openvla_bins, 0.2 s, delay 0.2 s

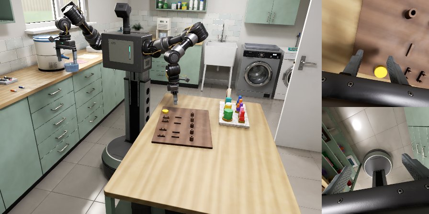R -565 -282 1451, -4 92 40, -92 -19 35, 110. L 96 -39 1550, 11 91 40, -8 41 -91, 53. Base. Camera 665, 3 -92 -40

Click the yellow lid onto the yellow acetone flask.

128 128 128 128 128 128 255 116 135 126 128 125 134 122 128 128 128
